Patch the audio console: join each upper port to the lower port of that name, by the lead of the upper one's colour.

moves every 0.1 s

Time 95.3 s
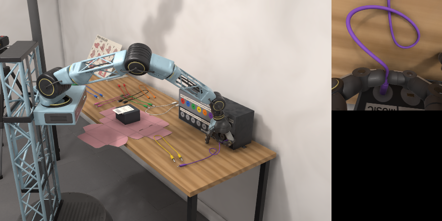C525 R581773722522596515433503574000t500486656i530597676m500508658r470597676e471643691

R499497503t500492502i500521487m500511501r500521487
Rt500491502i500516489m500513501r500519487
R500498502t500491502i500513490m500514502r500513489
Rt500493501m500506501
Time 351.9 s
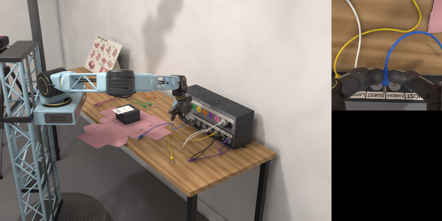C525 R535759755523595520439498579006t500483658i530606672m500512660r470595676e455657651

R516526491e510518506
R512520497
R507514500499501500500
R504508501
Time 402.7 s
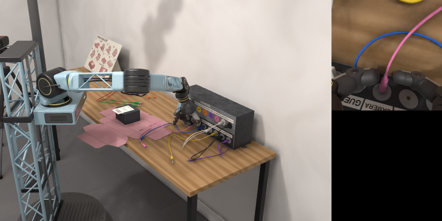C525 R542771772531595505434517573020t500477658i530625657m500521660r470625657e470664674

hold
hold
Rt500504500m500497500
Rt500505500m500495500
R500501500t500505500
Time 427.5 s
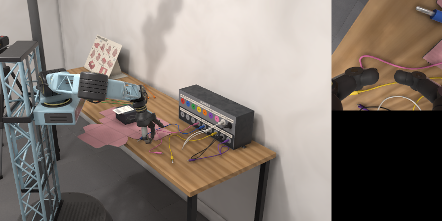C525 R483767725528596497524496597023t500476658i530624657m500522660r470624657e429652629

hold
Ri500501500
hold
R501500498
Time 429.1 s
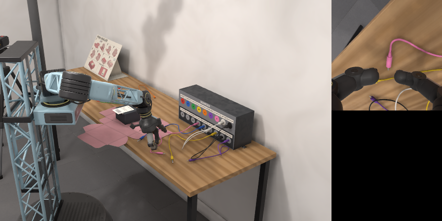C525 R490766707528596501515495599023t500476658i530624657m500522660r470624657e413649621

hold
hold
R500502502
R501506504500501500500
R502512505
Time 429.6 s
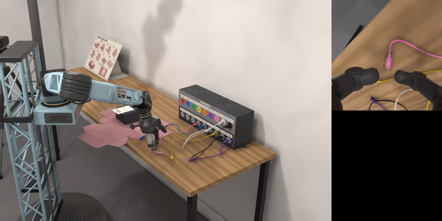C525 R490767708528596501515495599023t500476658i530624657m500522660r470624657e414650621

R502518505500501500500e512515502
R501520505500501500500e511518500
R500519503e508518499
R500515501
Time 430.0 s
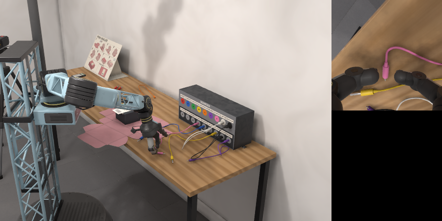C525 R491774709528596501517495598023t500476658i530624657m500522660r470624657e418656621

R500513500
R500509500
R500506500
R500503500
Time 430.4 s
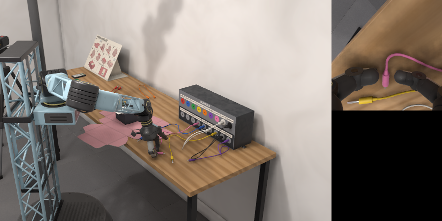C525 R491779709528596501517495598023t500476658i530624657m500522660r470624657e419659621

hold
hold
R501499500
Rt500502500m500498500
R501498500t500505500m500495500
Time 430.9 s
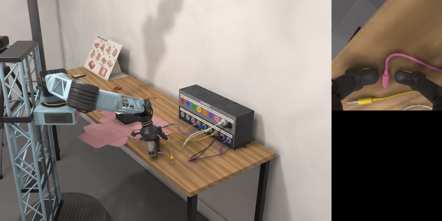C525 R491779709528596500517495598023t500476658i530624657m500522660r470624657e419659621

hold
Rt500504500m500495500
Rt500504500m500495500
R500501500m500495500
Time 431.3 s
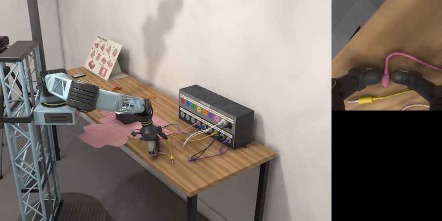C525 R491779709528596501517495598013t500480658i530624657m500517660r470624657e419659621

Rt500503500m500495500
Rt500504500m500495500
Rt500504500m500495500
Rt500501499m500499500
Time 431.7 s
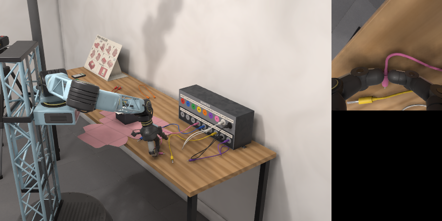C525 R491779709528596501517495598005t500484659i530624657m500512660r470624657e419659621

R500501500t500502497i500499501m500494496r500498502
Rt500503497i500497503r500494505
Rt500505498i500495504m500492496r500493506
R500500500t500506498i500495505m500491496r500493506
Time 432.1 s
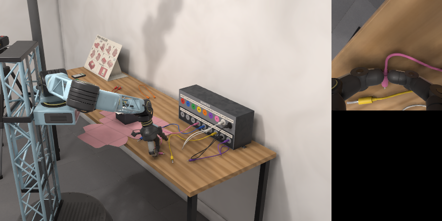C525 R491779709528596501517495598004t500483658i530621660m500511660r470620661e420659621

R500499500t500506497i500495504r500493505
R500497500i500494504m500490495
R500494500t500507496i500496503m500489493
R500490500i500498502m500488493r500495504e497495500
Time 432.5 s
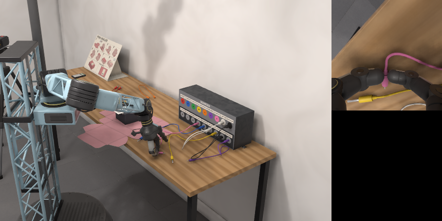C525 R491778709528596501517494598004t500484658i530613666m500511661r470613666e419658621

R500487500r500493504
R500482501t500508495i500501499m500487492
R500479501
R500482500t500509495i500498501m500485491r500496502e495486502
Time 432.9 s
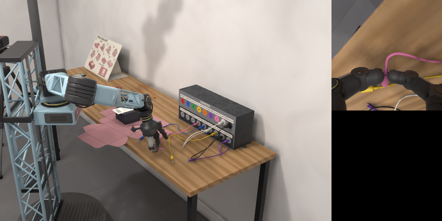C525 R491771710528596500516495598004t500484658i530613667m500511661r470606670e417653622

R500487500i500495503r500495503e495493499
Rt500510494i500494504m500484490r500495503e497497499
Ri500493504m500483489r500495503
R500500500t500511494i500493504r500496502
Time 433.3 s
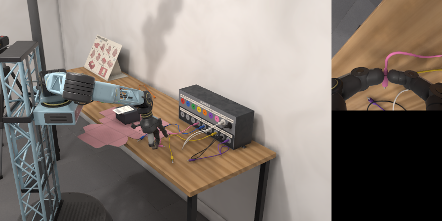C525 R491767709528596501517495598004t500484658i530608670m500511661r470601673e416651622

Ri500494503m500482488r500496502
R500499500i500494503r500496502
R502496501500498500500t500511493i500494503
R505492502500496500500i500494503
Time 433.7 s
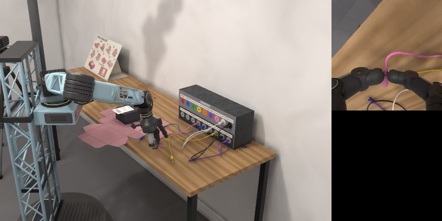C525 R492767710528596501516495599004t500484659i530600674m500511661r470596676e416650622

R510485502500492500500
R514478503500489500500e498487504
R519471504500486500500e497487503
R522468506500484500500
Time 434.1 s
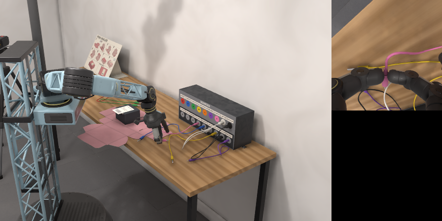C525 R497758711527596504501495600004t500484659i530596676m500511661r470596676e415645623

R526468507500482500500
R529470508500482500500e507495506
R534475510500483500500e515503507
R539481513500483501500e524508510
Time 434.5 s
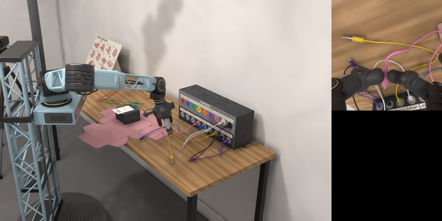C525 R509746714525596511476495597004t500484659i530596676m500511661r470596676e418642626

R545486516499483501500e532513514
R548490517498483501500e537515518
R550492518498484500500e539517521
R550493518498485500500e539515524
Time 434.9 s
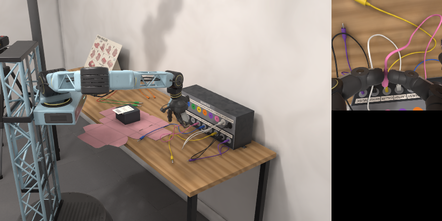C525 R528741721520597515453496588004t500484659i530596676m500511661r470596676e433648633

R547496518499486500500e537515525
R543498518499488499500e533512525
R537502518499492499500e530513524
R532504517499495499500e526512522
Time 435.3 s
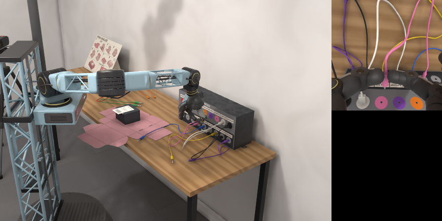C525 R546741729517597517439497579004t500484659i530596676m500511661r470596676e447654644

R525507515e521510519
R518508512e516508515
R512506509
R508503506
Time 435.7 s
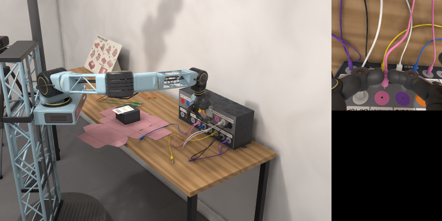C525 R554743733517597516437498578004t500484659i530596676m500511661r470596676e454658650

hold
R501500501
hold
hold
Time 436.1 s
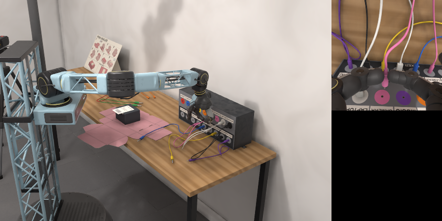C525 R555744735517597516438498578004t500484659i530596676m500511661r470596676e455658651

R504501502t500515491i500499500m500476483
R508501505t500516490m500474481
R513502508500501499500t500517490m500473481r500499500
R514502509t500517489
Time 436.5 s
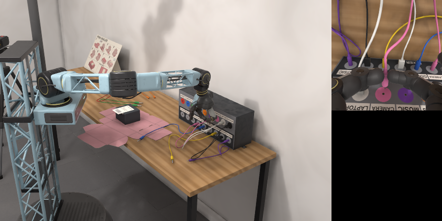C525 R559745737518597516438498579004t500484659i530595676m500511661r470595676e457659654

R514502508e510507511
R512503508
R509503506
R507503505
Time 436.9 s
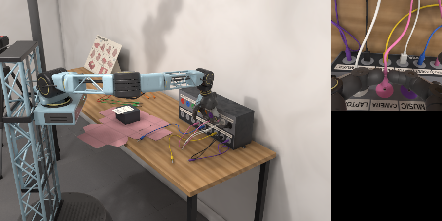C525 R564746740518597516438498579004t500484659i530595676m500511661r470594676e461661658

R505503503
R504503503
R503500503
R503499503
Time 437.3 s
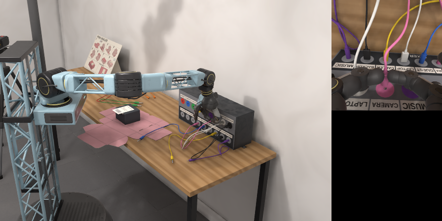C525 R565747741518597516438499579004t500484659i530595676m500511661r470594676e462662660

R503498502
R503499502
hold
R502501501
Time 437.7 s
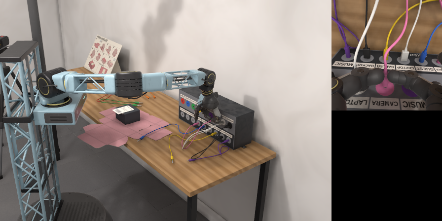C525 R566746741518597516438499579004t500484659i530595676m500511661r470594676e463662661

R502501501
hold
R503500502
hold
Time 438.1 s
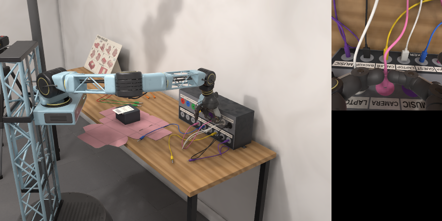C525 R566747742518597516438499578004t500484659i530595676m500511661r470594676e463662661

R502500501
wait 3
R502500501
hold
R502500502
hold
hold
R502499502
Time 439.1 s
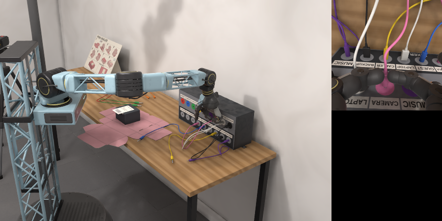C525 R566747742518597516438499578004t500484659i530595676m500511661r470595676e463662661

hold
R503499503
R503500503
hold
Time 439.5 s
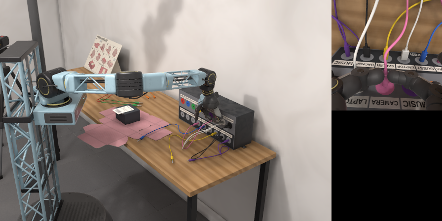C525 R567747742518597516437499578004t500484659i530595676m500511661r470594676e463662662

R503501504
hold
R504500504
hold
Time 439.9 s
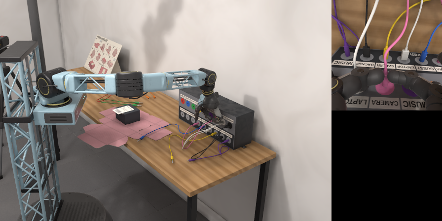C525 R567747742518597516437499578004t500484659i530595676m500511661r470595676e463662662

hold
R504499504
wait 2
R503500503
R502500502t500513492m500479486
R501500501t500505498m500492496
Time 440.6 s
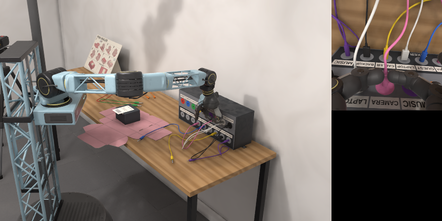C525 R567747742518597516437499578004t500484659i530595676m500511661r470594676e463662662

R501500501t500499500m500500501
R501500501m500501500
R501500501t500498500
Rm500502499
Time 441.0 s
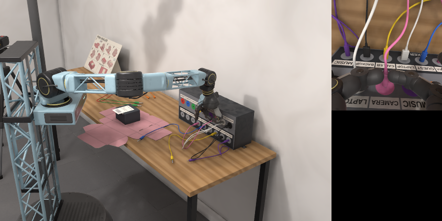C525 R567747742518597516437499578005t500483659i530595676m500511661r470594676e463662662

Rt500496500m500504500
R500501500499501497500t500492500i500510495m500508500r500507497
R499502500497500494500t500490500i500519489m500508500r500516492e496496495
R497504499494498490500t500492499i500520488r500518490
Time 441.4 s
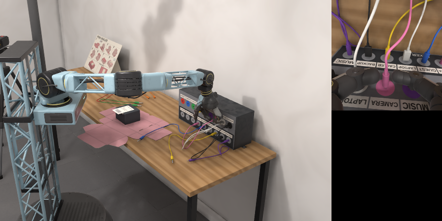C525 R566747742524596514437504577020t500475659i530607670m500519661r470605671e462661660

R496505499493496487500t500499499i500519487r500523484
R495504499493496487500t500502499i500513491
R495503499495496489500t500503500i500508493
Ri500504497m500500499
